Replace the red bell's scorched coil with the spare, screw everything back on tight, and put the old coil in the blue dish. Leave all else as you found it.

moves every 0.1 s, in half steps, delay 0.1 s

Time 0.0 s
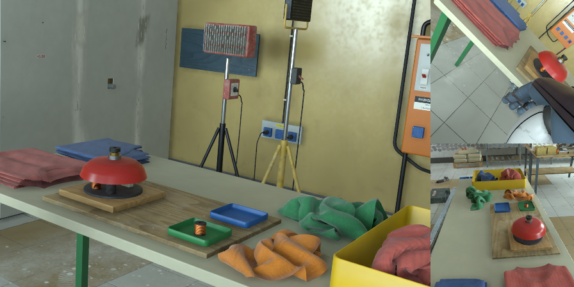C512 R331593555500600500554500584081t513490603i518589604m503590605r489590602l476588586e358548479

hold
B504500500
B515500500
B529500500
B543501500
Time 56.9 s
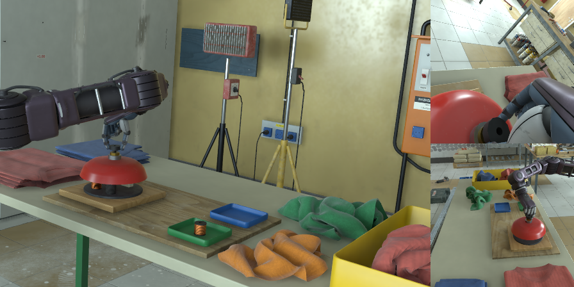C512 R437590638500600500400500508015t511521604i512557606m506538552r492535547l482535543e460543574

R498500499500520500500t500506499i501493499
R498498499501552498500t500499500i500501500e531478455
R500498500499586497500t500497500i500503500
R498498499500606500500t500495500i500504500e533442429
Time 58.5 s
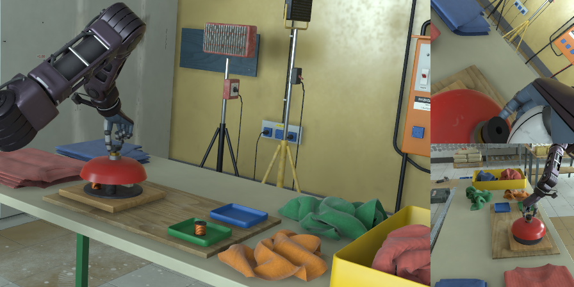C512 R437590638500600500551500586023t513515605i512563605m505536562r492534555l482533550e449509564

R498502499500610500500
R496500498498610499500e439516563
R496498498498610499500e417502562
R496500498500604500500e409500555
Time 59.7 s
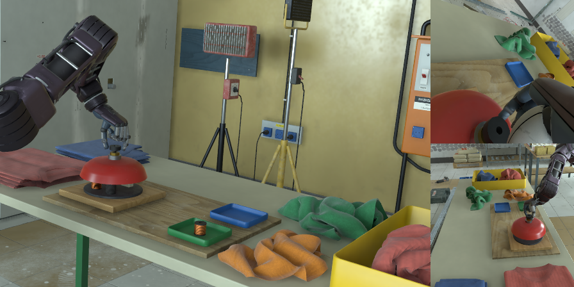C512 R438590638500600500599500486019t513518605i512561605m505536562r492534555l482533550e431517583

R498498499500492500500t500505500i500496500
R498500499500490500500i500496500
R498500499500486500500t500504499i501496499
R498498499500474500500t501510497i502490497m500500498r500500498l500500498
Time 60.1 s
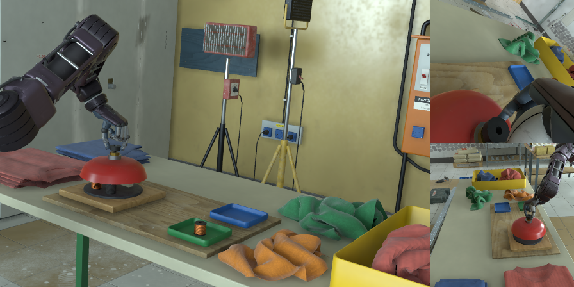C512 R437590638500600500600500493016t513520605i512559605m505536562r492534555l482533550e432516582

R498498499500438500500t501517495i502484496m500500497
R498500499500402500500t501517495i502484496r500500497l501500498e574490447
R499498497500382500500t500518495i502484496m500500497l501501498e609514434
R499498497502384501500t497517495i503483495m500500497r500500498
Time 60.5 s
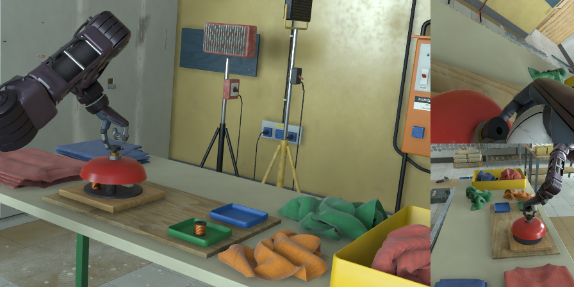C512 R437590638500600499586500551013t519522604i512559605m505537559r492534553l482533547e446515573

R498498499502410501500t492515496i503482495r500500498l500500498
R500498496500440500500t490514496m500500497r500500498l500500498
R503498495500456500500
R503498495500460500500t487512496i503482495m500500498r500500498l500500498
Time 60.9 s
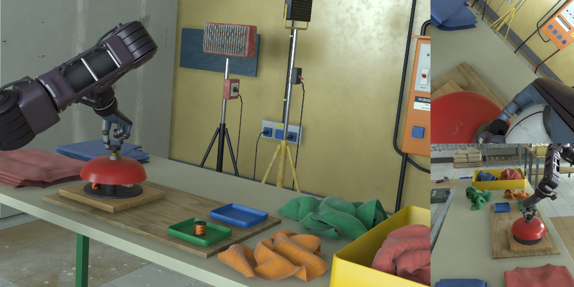C512 R437590639500600500552500585009t522526604i512557605m505537556r492534551l482534545e455518565

R503498495500460500500t486511496i503482494m500500498r500500498
R508498493500458500500
R509500491498442499500t494514496i502484495m500501498r500501498l500501499e526514473
R513500493498426499500
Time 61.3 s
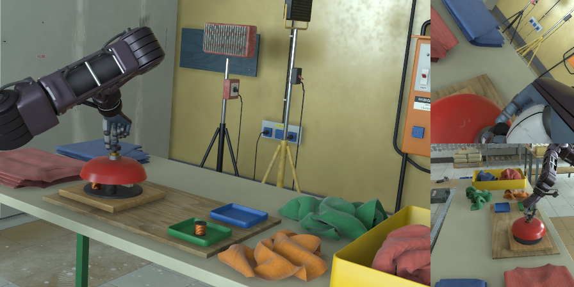C512 R435590639500600500516500599006t518527603i513554604m505537553r492534548l482534544e462521559

R514502496500418500500e544556474
R514502499499418502500e548586483
R513502500497416501500e536594497
R512502502498410499500r499501499e517586514
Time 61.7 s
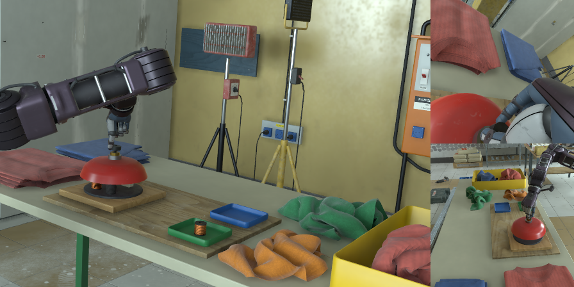C512 R436590638500600500465500594004t522530603i513554605m505538553r492535547l482535543e468531556

R511502501500400500500e498572538
R510500503499400502500e480554553
R509500505498418504500e472536556
R506500506499438502500e472516544
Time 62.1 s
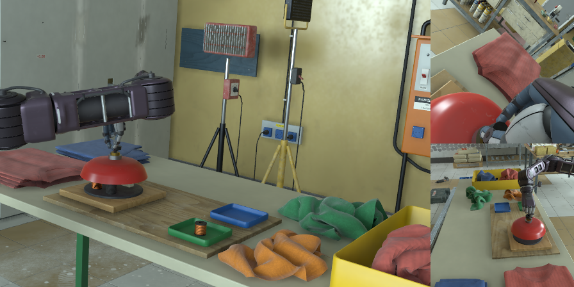C512 R437590637501600500414500551003t523531603i513555605m505538553r491535547l482535543e469545562

R503498506500450500500e471504541
R502500508498452499500e463488544
R502498508497458501500e458462541
R501498510500476500500
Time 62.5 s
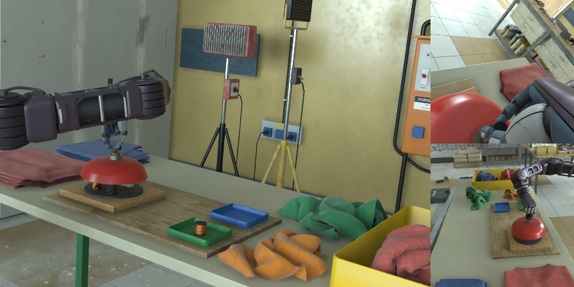C512 R437590637500600500401500512003t523531603i513555605m505538553r491536547l482535543e461544572

R500498509500492500500
hold
hold
R498502504500500500500
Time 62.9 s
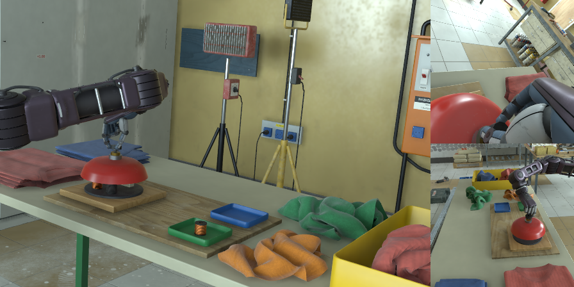C512 R437590637500600500400500508003t523531603i513555605m505538553r491536547l482535543e460543573

hold
R500500504
hold
Rt494510496r500501500
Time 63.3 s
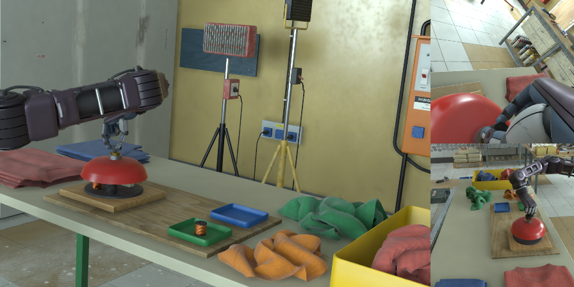C512 R437590637500600501400500507003t522531603i513555605m505538552r491536547l482535543e460543573

Rt493504498i502490497m500500502r500500501l500500501
Rt492492501i501502500m500499506r500499503l500499503
Rt491485501i500509500m500499508r500498507l500499504
Rt491485501i499511500r500499504
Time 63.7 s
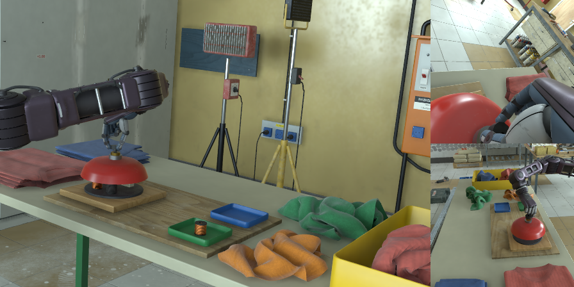C512 R438590637500600501400500507011t518524604i514558605m505536558r491534550l481534546e460543573

Rt492486500i499510500m500500505r500500503
Rt497494500i500505500r500500502l501500501
Rt500499500i500501500l501500501
Ri500499500r500500502l500500501
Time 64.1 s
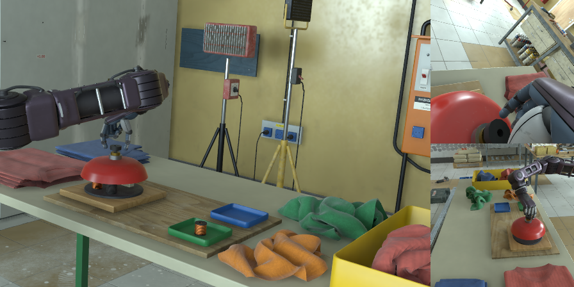C512 R438590638500600501400500508027t511512604i513567605m505536562r491534553l482534547e460543573

Ri500498500l500500501
Rr500500501l500500501
R496500503498502499500
R495500504
R495500504500502500500l501500501
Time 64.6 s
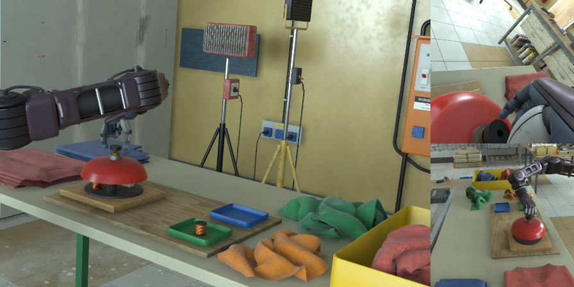C512 R438590638500600500400500509025t512513604i513565605m505536563r491534555l482533549e460543574

R497502501
hold
Rl500499501
hold
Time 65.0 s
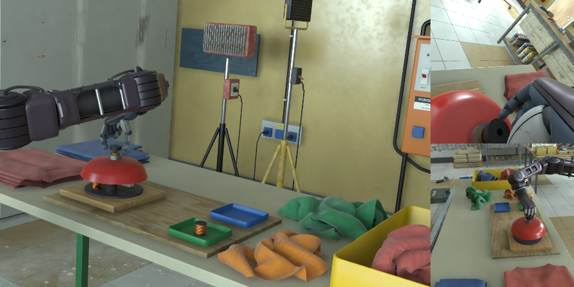C512 R438590638500600500400500509025t512513604i513565605m505536563r491534555l482533550e460543573

hold
R499498502500506500500t500503500i500497500
R501498503500518500500t501509499i501491499m500500498r500500499l500501498
R499498502498552499500t500504500i500496500m500500499r501500500l500500499e526478464
R498498499498584499500t500499500i500501500m500500501r500500501
R499498497500602500500i500504500m500500501r500500501l501500501e533442429
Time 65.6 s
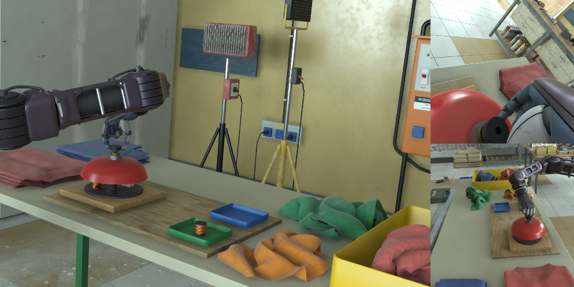C512 R438590639500600499403500526017t513518604i513560605m505536561r492534555l482533549e462542570

R498498499503606499500i500503500e518436441
R496498500503604499500t500499500
R493498501502598501500
R495496502501580503500
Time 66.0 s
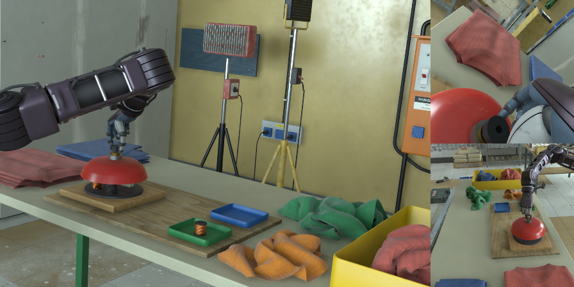C512 R438591639501600499446501584022t512515604i513563605m505536562r492534556l482533550e466528559

R497496501502562501500
R498498499500554500500e436438518
R498498499500550500500e459468512
R498500499500556500500e468480512
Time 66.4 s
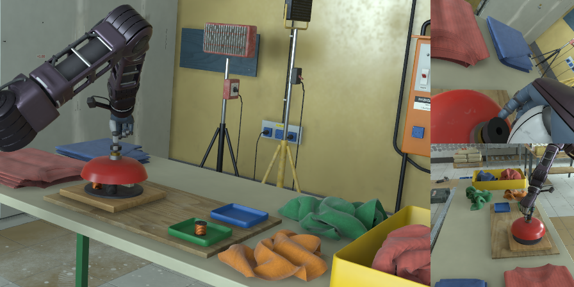C512 R438590639500600499496501600022t512515604i513563605m505536562r492534556l482533550e450509562

R500500500500568500500e475490516
R496498503500574500500e491506518
R496498503501552498500
Re502508505
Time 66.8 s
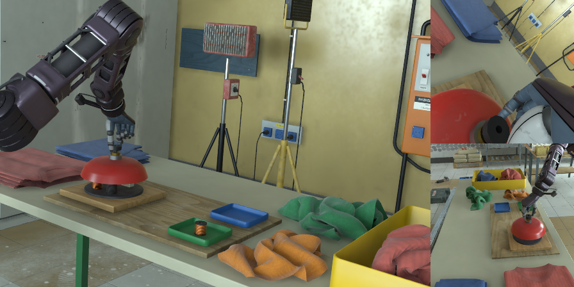C512 R438590638500600499536501593022t512515604i513563605m505536562r492534556l482533550e447508564

hold
hold
R498498499502498501500t500505500i499496500
R498498499502496501500e516508495
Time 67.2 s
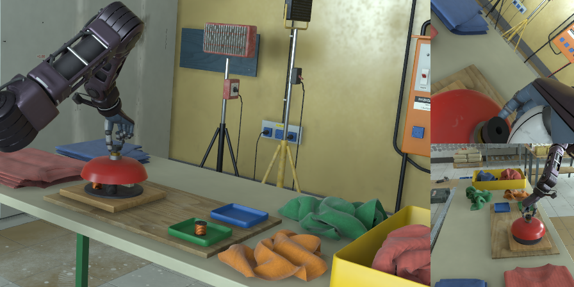C512 R438590639500600500544500590022t512515604i513563605m505536562r492534556l482533550e448509565

R498498499500494500500t500505500i500496500e522514494
R498500499499490502500t500504500i500496500e523516492
R497500501500484500500t500502500i500498500e529520488
R497500501500474500500t500508498i501491498m500500499r500500498l500500499e541530483
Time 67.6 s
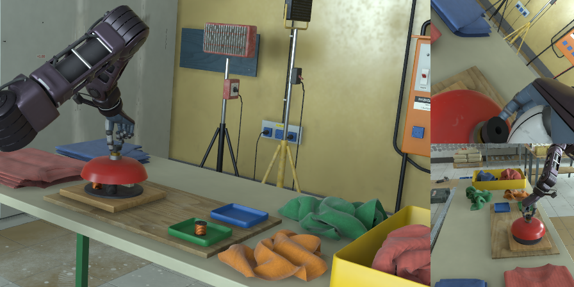C512 R438590639500600500540500591016t513519604i512560605m505536562r492534556l482533550e451511563

R496500500500450500500t501515496i502485496m500500497l500500498e563556472
R498500499500426500500t502517495i503483495r500500497e569570465
R500500500500414500500t503518495i503483495m500500497l501500498e565582467
R497498501500412500500t502517495m500500497r500500498l501500498e559604479
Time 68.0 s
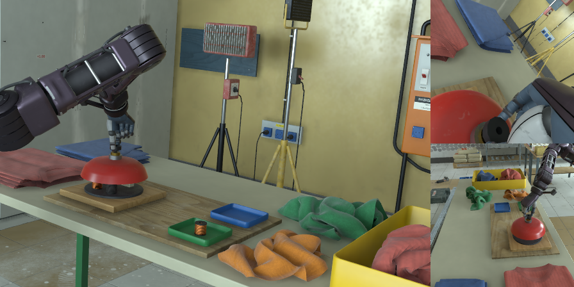C512 R438590639500600499508501600014t512521604i513559605m505536560r492534554l482533548e462521558

R497498501500408500500i502483495r500500498
R498500499502406501500m500500497r500500498l500500498
R497498501503402499500
R496496500503400499500m500500497r500500498l500500498
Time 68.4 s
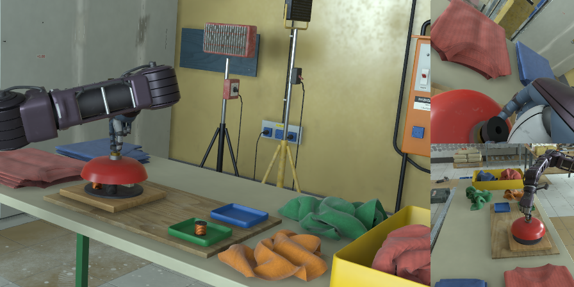C512 R438590639499600499447501585014t513521604i513558605m506536557r492534551l483533546e470540557

R496496498502408501500
R496498498500428500500e468512551
R496498498501446498500t502517495m500501499r500501498l500501499e470492543
R496496498501454498500e468478538
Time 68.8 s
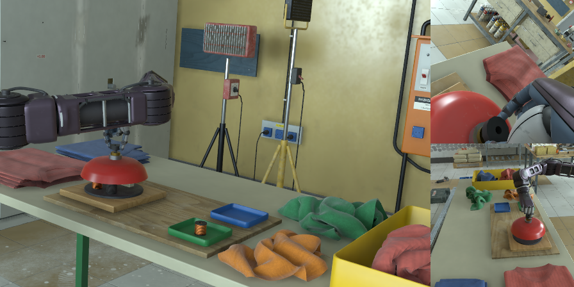C512 R438590639499600499407499537014t513521604i513558605m506536554r492534550l482533545e466549567

R496498498501456498500e461458538
R497498501501472498500e470462527
hold
Rm500501499r499501499l500501499
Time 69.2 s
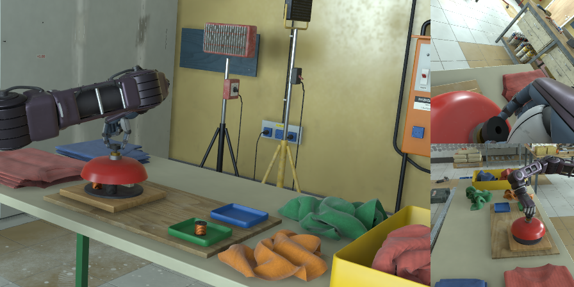C512 R438589639499600500400499510014t513521604i513558605m506537553r492535548l482534544e459542574

hold
R498498499
R498492499
R499486497e498486499
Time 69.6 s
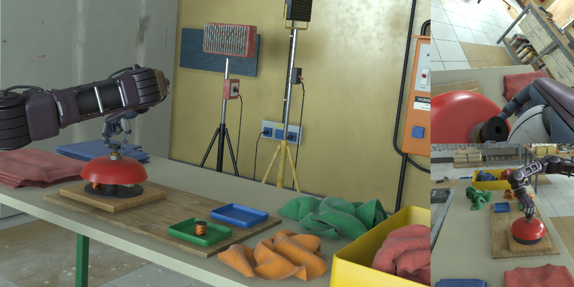C512 R438589639500600500400500510015t513521604i513558605m505538552r491535547l482535543e459542574

R504484488500508500500e509478484
R511486476500518500500
R526500455500524500500
R539516437500528500500
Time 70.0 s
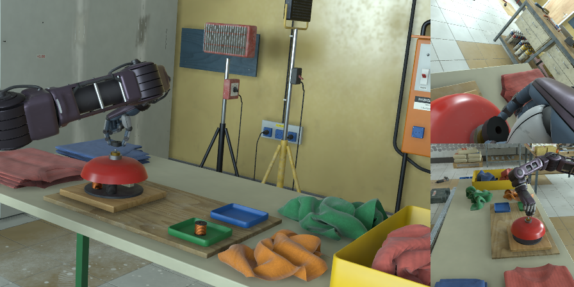C512 R439587636500600500401500515015t513521604i513558605m505538552r491535547l482535543e461538570

R544534422500532500500
R548546415500534500500
R548550415500534500500
R551554414498536499500
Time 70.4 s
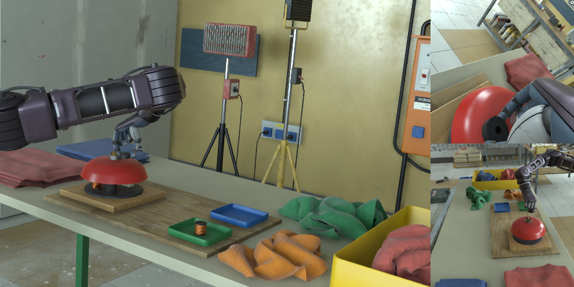C512 R450594619500600500408500540015t513521604i513558605m505538552r491535547l482535543e475540545

R550556416498538499500
R549556417500536500500
R547558416500536500500
R546560418500534500500
